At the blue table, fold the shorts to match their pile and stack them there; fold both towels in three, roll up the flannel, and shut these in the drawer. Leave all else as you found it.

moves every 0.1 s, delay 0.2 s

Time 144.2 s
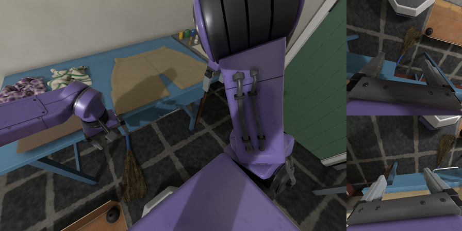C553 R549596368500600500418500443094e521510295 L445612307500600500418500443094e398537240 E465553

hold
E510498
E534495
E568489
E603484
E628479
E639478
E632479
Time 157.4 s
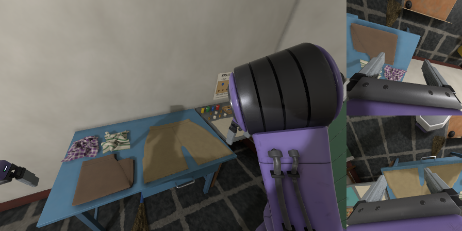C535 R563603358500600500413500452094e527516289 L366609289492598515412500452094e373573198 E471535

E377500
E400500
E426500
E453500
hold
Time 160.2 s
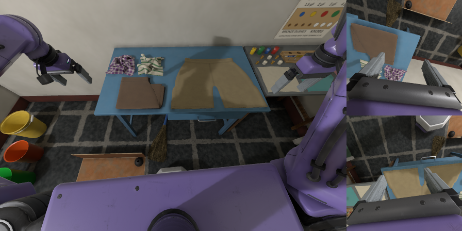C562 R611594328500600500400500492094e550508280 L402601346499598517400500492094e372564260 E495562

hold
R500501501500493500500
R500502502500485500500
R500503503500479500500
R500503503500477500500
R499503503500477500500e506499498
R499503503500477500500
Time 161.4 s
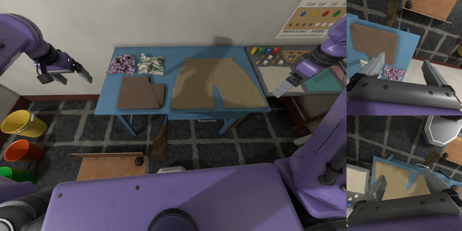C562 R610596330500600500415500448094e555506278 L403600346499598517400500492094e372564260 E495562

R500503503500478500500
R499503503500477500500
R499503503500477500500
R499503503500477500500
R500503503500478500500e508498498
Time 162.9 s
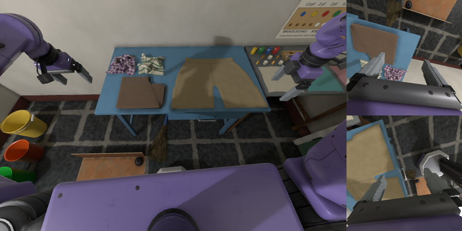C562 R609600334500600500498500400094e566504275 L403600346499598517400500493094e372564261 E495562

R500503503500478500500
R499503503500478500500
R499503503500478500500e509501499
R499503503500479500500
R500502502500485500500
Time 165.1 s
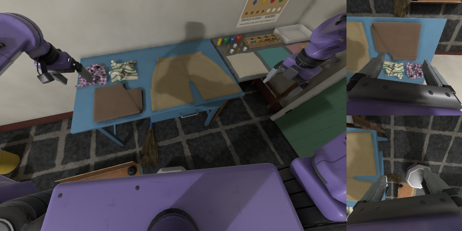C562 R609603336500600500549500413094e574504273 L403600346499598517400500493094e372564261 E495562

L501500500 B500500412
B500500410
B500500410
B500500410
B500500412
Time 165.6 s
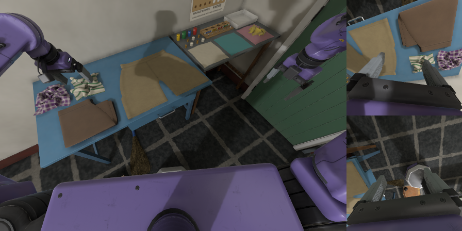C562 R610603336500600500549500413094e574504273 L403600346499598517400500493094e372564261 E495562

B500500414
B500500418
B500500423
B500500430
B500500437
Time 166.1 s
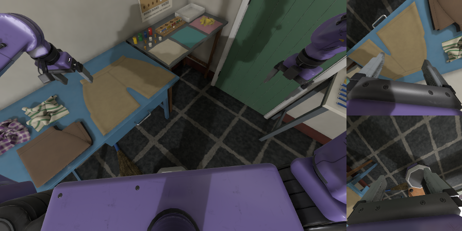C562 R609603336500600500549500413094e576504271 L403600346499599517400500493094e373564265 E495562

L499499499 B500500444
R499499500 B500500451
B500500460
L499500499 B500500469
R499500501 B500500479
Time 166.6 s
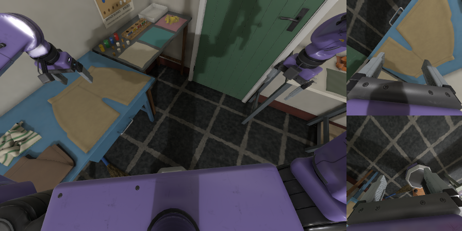C562 R609603336500600500549500413094e574504273 L403600346499598517400500493094e372564261 E495562

B500500489
R498500501 L498500499 B502500497
B507500501
B515500501
B523500500
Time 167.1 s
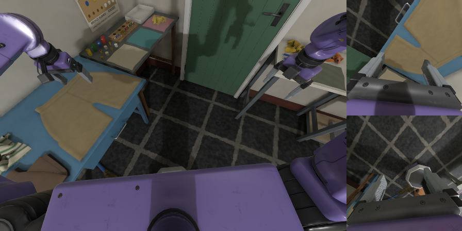C562 R609603336500600500549500413094e574504274 L403600346499598517400500492094e372564261 E495562

B531500500
B538500500
B545500500
L500501501 B551500500
B557500500
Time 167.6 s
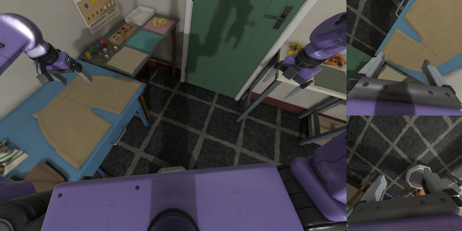C562 R609603336500600500549500413094e574504274 L402600346499598518400500493094e372564261 E495562

B563500499
B568500499
B572500499
B574500500
B577500500
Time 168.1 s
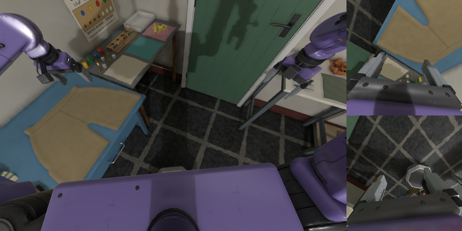C562 R609603336500600500549500413094e574504274 L403600346499598518400500493094e372564261 E495562

B578500500
B580500499
B579500499
B579500499
B577500500
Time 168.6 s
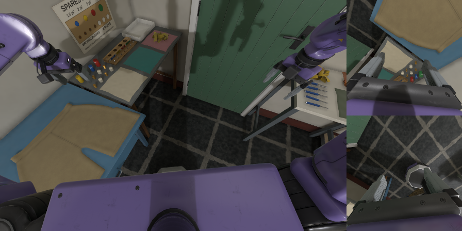C562 R609603336500600500549500413094e574504274 L403600346499598517400500493094e372564261 E495562

B575500500
B571500500
B567500499
B563500499
B558500499
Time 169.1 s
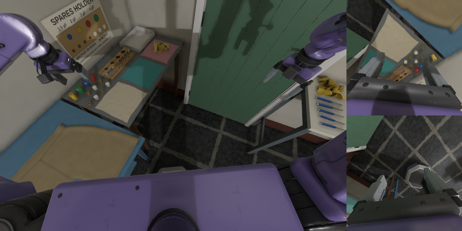C562 R609603336500600500549500413094e574504273 L403600346499598517400500493094e372564260 E495562

B552500500
B545500500
B538500500
B531500500
B523500500
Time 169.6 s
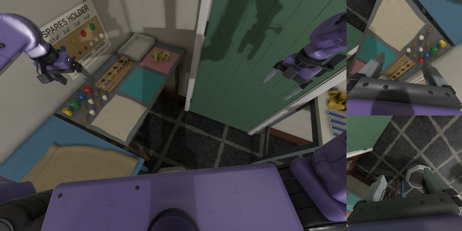C562 R609603336500600500549500413094e574504273 L403600346499599517400500493094e372564260 E495562

B515500500
B507500500
B502500502
B500500506
B500500512
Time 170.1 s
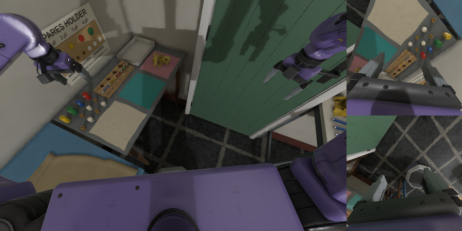C562 R609603336500600499549499413094e574504273 L403600346499599517400500493094e372564260 E495562

B500500519
B500500525
R499500501 L498500500500499500500 B500500531
R499499500 B500500536
B500500541
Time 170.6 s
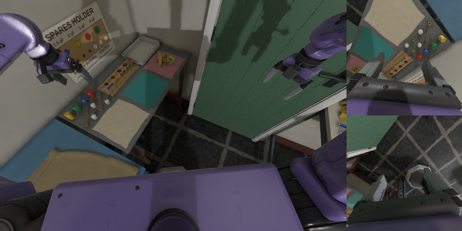C562 R609603336500600500549500413094e574504273 L403600346499598517400500493094e372564260 E495562

L500500499 B500500546
B500500551
R499500501 B500500557
L499500499 B500500561
L499500499 B500500566
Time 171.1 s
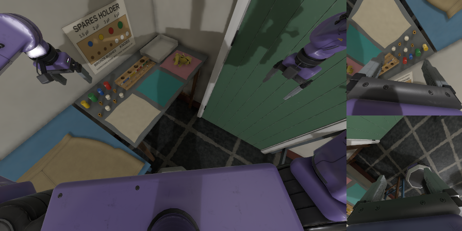C562 R609603336500600500549500413094e574504274 L402600346499598517400500492094e372564260 E495562

B500500569
B500500574
B500500577
B500500581
R499500500 L499500499 B500500583
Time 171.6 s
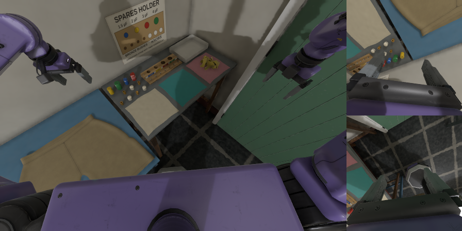C562 R609603337500600500549500413094e573504276 L402600346499598517400500492094e371564257 E495562

B500500586
B500500589
B500500591
B500500593
B500500593
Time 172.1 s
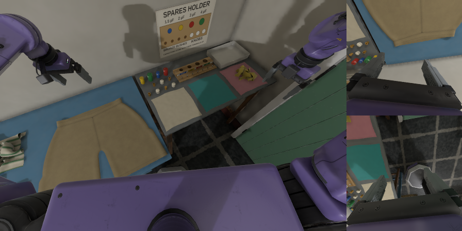C562 R608603337500600500549500413094e574504274 L402600346499598517400500492094e372564260 E495562

B500500595
B500500595
B500500596
B500500595
B500500595
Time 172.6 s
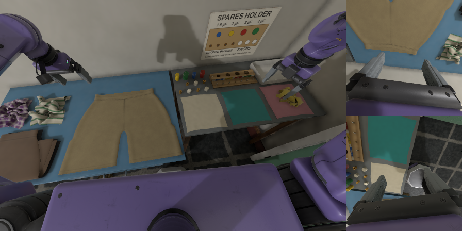C562 R608603337500600500549500413094e574504274 L402600346499598517400500492094e372564260 E495562

B500500594
B500500593
B500500591
B500500589
B500500586
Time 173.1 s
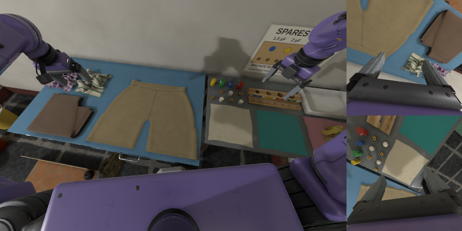C562 R609603337500600500549500413094e574504274 L402600346499598517400500492094e372564260 E495562

B500500583
B500500580
B500500577
B500500574
B500500569
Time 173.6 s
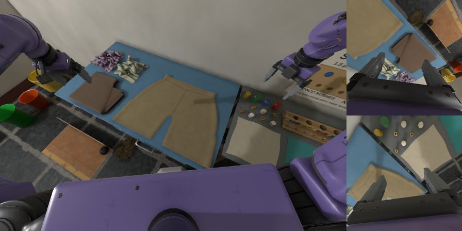C562 R609603337500600500549500413094e574504274 L402600346499598517400500492094e372564260 E495562

B500500565
R501500499 L501499500 B500500560
B500500556
B500500551
L501500500 B500500546
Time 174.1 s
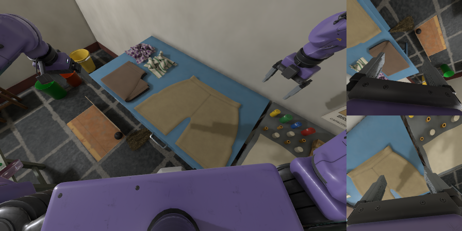C562 R609603337500600500549500413094e574504274 L402600346499598517400500492094e372564260 E495562

B500500541
R501500500 B500500535
B500500529
L501500501 B500500523
R501500499 B500500518
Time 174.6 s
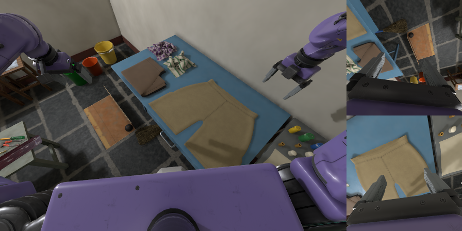C562 R609603336500600500549500413094e574504274 L402600346499598517400500492094e372564260 E495562

R501500499 L502500501 B500500512
R501500499 B500500506
hold
hold
hold
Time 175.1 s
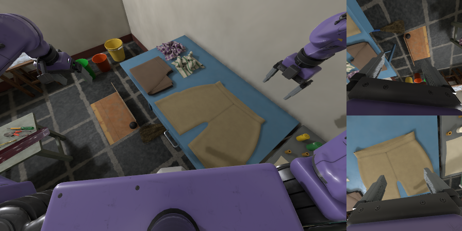C562 R609603336500600500549500413094e574504274 L403600346499598517400500492094e372564260 E495562

E488500
E461500
E428500
E402500
E396500
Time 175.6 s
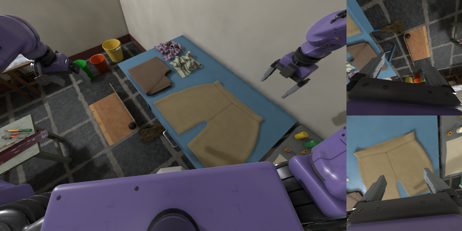C562 R605603340500600500552500415094e573504276 L399600342498598517401500488094e371564256 E493562

E412500
E443500
hold
hold
hold
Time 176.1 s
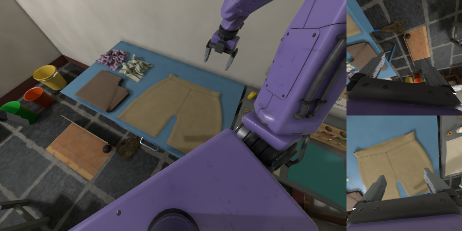C562 R549603375500600500584500446094e548504303 L362600287491598515416500446094e375564197 E467562

hold
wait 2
R500501500 L500501500
R500506500e500506500 L500506500e500506500
R500515500e500515500 L500515500e500515500
R500525500e500524501 L500525500e500524500
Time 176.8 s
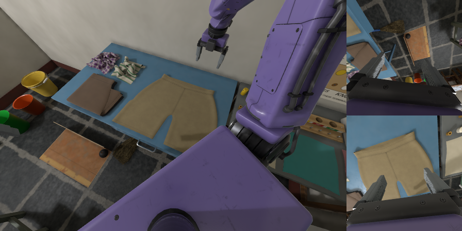C562 R544603376500600500586500449094e545504305 L360600281490598514418500443094e377564192 E465562

R500531500e500528502 L500531500e500528499
R500531500e500528502 L500532500e500528499
R500529500e500527501 L500530500e500527499
R500526500e500526500 L500526500e500526500
R500520500e500525497 L500519500e500525501
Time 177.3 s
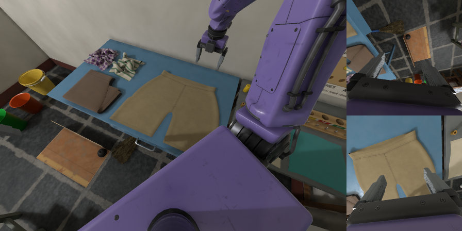C562 R544604376500600500586500449094e545503305 L360602281490598514418500443094e377563192 E465562

R500511500 L500511500
hold
hold
hold
hold
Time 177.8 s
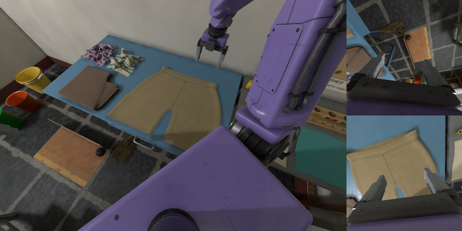C562 R544603376500600500586500449094e545504304 L360600281490598514418500443094e377564192 E465562

L500500500
R499501501500501500500 L501501501500502500500
R493504504500505501500 L506504507499508500500
R486507509499509502496 L512507513499516501496
R481510512499512503500 L516510518499521501500
R479511514499513503500 L517511520499523501495
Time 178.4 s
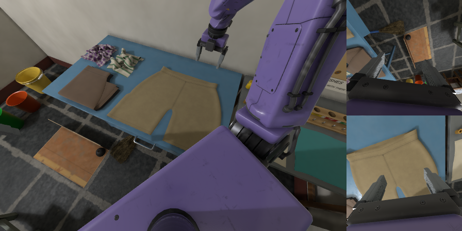C562 R543603377500600500585500448094e545505305 L361601282490598515416500445094e377564193 E465562

R479511514499513504500 L517511520498523501500
R480510514499513504496 L517510519498523502500
R480510513499513504500 L517511519498523502500e498507519
R480510513499512503500e489511513 L517511519499523502496
R479510514500512503500 L517511520499523501500
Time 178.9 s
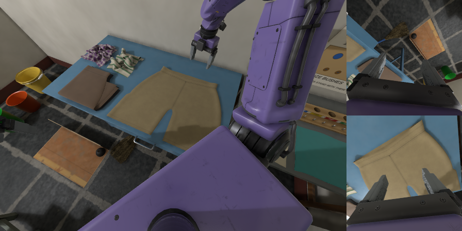C562 R535607382495600499574503433086e541508312 L368605290494599515403497475088e376565199 E465562

R479510514500513503496 L516511519499523501500
R480509513499513503500 L516510519499523501500
R480509513499513504500 L517511519499523501496
R481510514499513504500 L517511519499523501500
R480510514499513504496 L517511519498523501500
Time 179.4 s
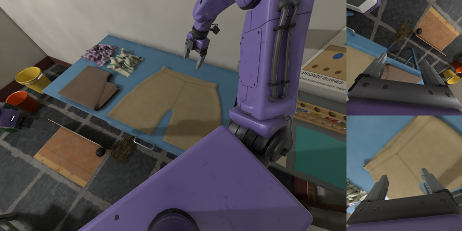C562 R526611388491600499560505420082e537513317 L375610298496599514401495509084e376568207 E465562

R480510514499513503500 L517511519498523502500
R479510513500512503500 L517511519498523502496
R480510514500513503500 L517510519499523502500
R480510513500513503496 L517510519499523501500
R480510514499513504500 L516510519499522501500e505509520
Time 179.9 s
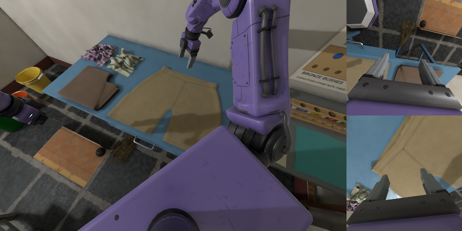C562 R518616394485599499544506410078e534518323 L382614306499599512409494542076e377570216 E465562

R479510514499513504500 L517511519499523501496e506510523
R480510514499513504500 L516511518499523501500e507511523
R480510514499513503495e488515508 L517510519499523501500
R480509514499513503500 L516511518499522502500
R480510513499512503500 L516511518499522502496
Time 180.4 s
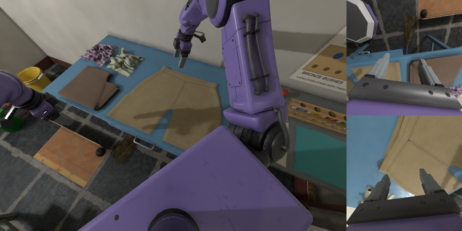C562 R509620400481598501525506403074e530524327 L389619314501599510429494570072e379573225 E465562

R479509514500513503500 L516510519499523502500
R480510514500513504496 L517510519498523501500
R480510514500513504500 L517511519498523501500
R480509514499513504500 L517511518498523501496
R480510514499513503500 L517511519499523501500
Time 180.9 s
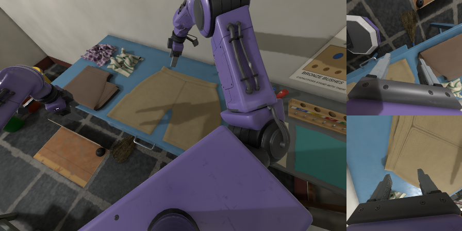C562 R500624406477597504506506400065e526531331 L396623322502600507457494590068e383576235 E465562

R480510514499513503496 L516510519499523502500e515509522
R480510514499512503500 L516510519499523502500
R480509514499512504500 L516510518499523502496
R480509514499513504500 L516511518499523501500
R480510514500513503496 L516511519499523501500
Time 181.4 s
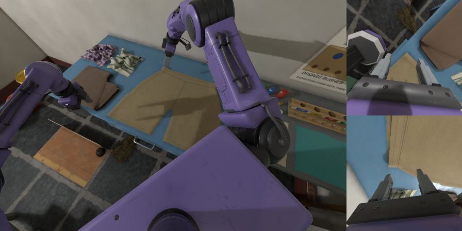C562 R492629412473596507487504401061e523539334 L403628330502600504489496599064e389579245 E465562

R480510514500513503500 L516511519499523501500e520508521
R480510514500513503500 L516511519499523502495e522508522
R480510515499513504500 L516511519499523502500e523508521
R482509513499512503500 L515510517499521501500
R488506509 L511506512499514501500
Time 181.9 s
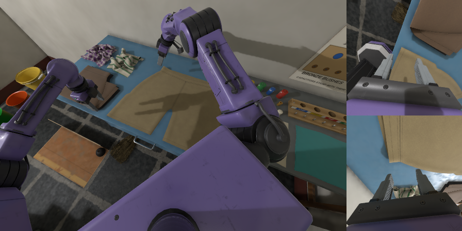C562 R483633418471595512468502405057e520549337 L410633338501600501524499597055e397582254 E465562

R494502504500504501497
R498500501501501501497
hold
hold
R500500500500500500500
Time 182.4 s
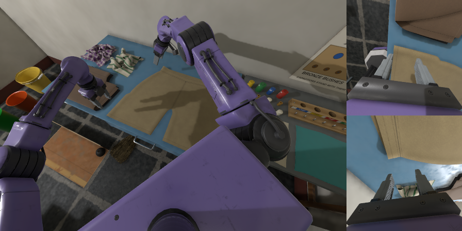C562 R479635422469594514458500409054e519556338 L414635343500600499542501591055e404583260 E465562

R500500500
hold
hold
hold
L500502499500500500503
L501511500
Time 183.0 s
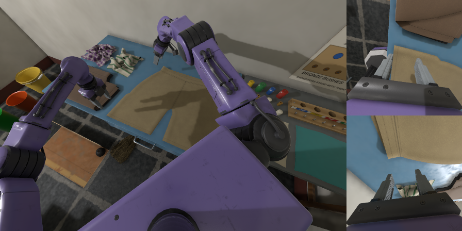C562 R478635422469594514458500409054e519556338 L414635343500600500542500591055e403583260 E465562

L502522500
L503530500
L504533500501501500500e504516499
L504533500e505518499
L504531499501501500503
